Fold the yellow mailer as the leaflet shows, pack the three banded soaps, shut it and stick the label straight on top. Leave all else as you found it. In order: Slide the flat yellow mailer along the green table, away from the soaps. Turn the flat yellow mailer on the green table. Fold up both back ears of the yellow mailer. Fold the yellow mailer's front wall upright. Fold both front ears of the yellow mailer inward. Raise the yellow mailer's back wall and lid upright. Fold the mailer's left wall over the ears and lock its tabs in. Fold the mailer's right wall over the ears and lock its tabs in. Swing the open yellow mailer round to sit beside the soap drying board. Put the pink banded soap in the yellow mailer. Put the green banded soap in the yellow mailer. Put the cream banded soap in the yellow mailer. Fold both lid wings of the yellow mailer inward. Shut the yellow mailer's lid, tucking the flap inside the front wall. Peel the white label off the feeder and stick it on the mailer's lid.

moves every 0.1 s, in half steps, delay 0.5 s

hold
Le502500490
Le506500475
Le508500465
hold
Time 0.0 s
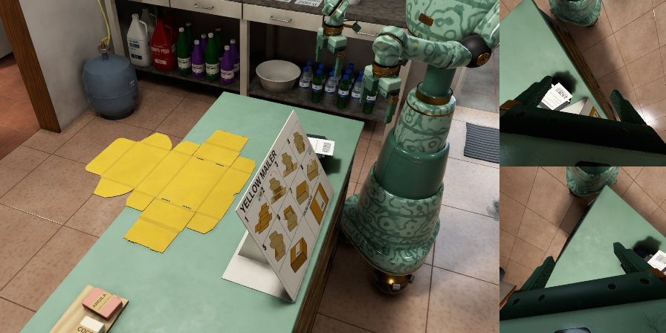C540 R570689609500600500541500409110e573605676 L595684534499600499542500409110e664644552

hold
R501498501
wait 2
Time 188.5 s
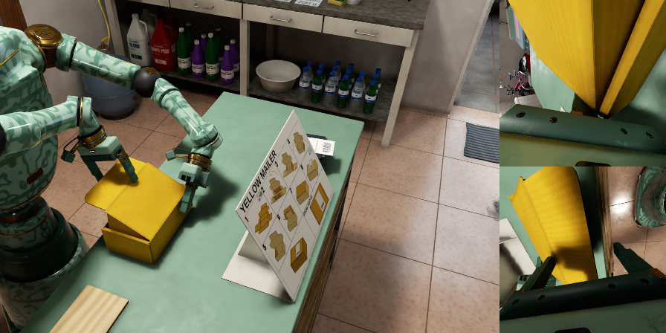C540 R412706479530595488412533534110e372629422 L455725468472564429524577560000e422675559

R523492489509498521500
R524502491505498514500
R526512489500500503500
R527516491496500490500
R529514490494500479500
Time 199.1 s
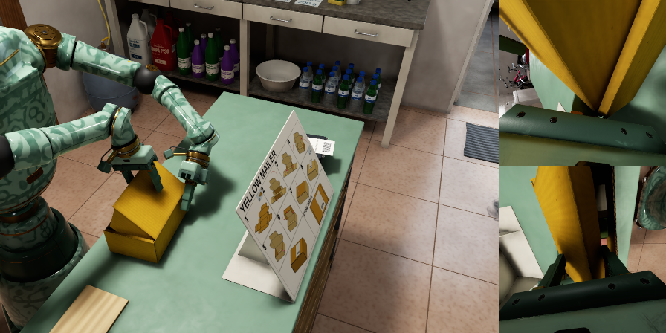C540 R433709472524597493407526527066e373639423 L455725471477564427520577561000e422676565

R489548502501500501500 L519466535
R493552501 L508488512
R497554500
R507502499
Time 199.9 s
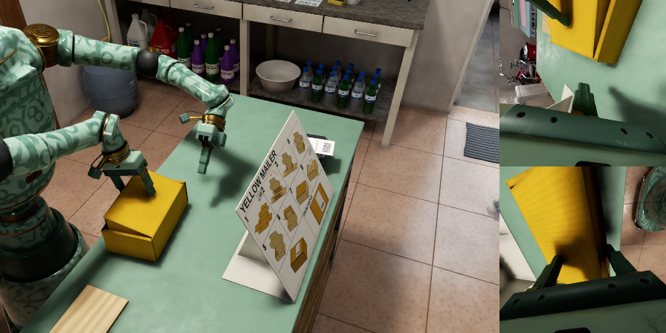C540 R426714474525596493408526528080e373641421 L467707489479564426518577562000e423667575

hold
R484498498499498496500
R473498498
R479510498499498496500
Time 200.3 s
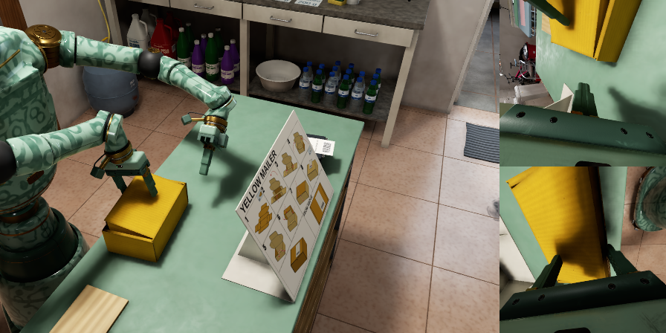C540 R427714474524597493407525528082e373641421 L468708489478564427518577562000e423667575

R492524500
R500532500
R503530500
R501522499
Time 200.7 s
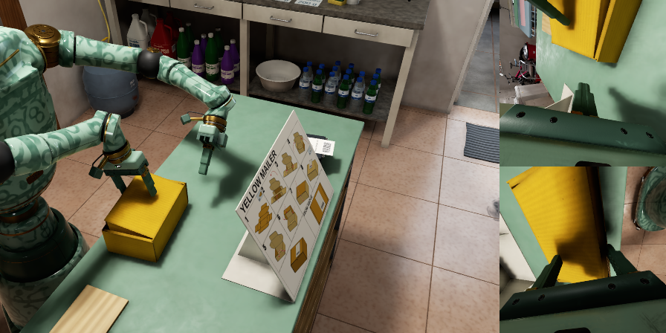C540 R425714474526596493408527527082e373640420 L468708489478564427518577562000e423667575

R500514500
R500510500
R500510500
hold
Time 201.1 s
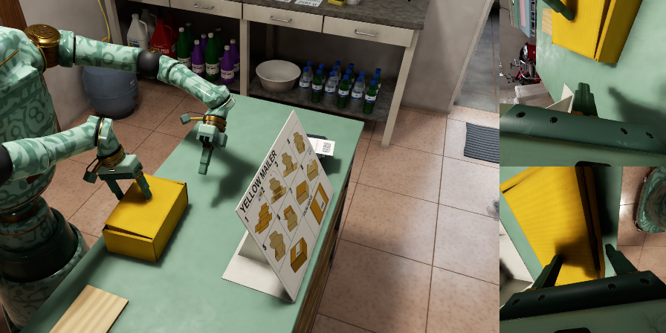C540 R423718474528596492408529526082e372642419 L467708489478564427518577562000e423667575

hold
R496492498500500503504
R492470497500500500500
R486440488499500490494
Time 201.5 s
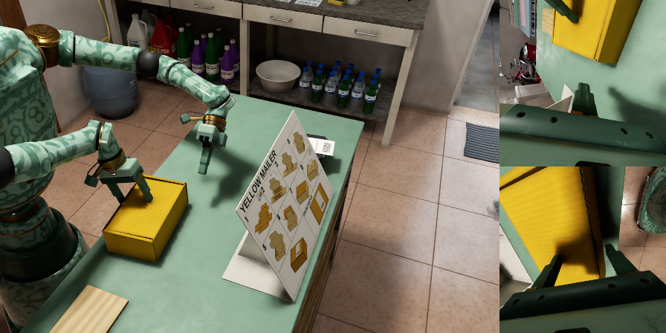C540 R423720474529595492408530526082e372644420 L467708489478564427518577562000e423667575

R479424481496500484500
R485446484496500487500
R495480494
hold
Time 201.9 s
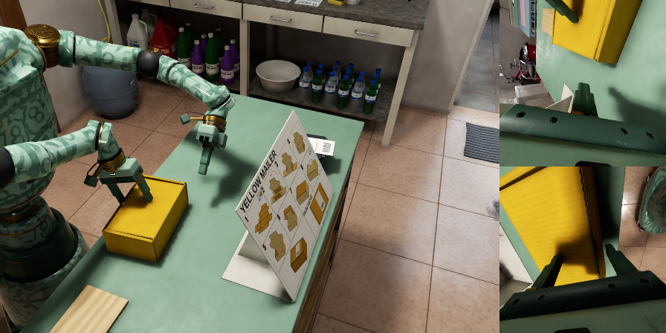C540 R423720473529595492408530526086e372644419 L467708489478564427518577562000e423667575

hold
hold
hold
R510480482495512491486 L486490511512500492510
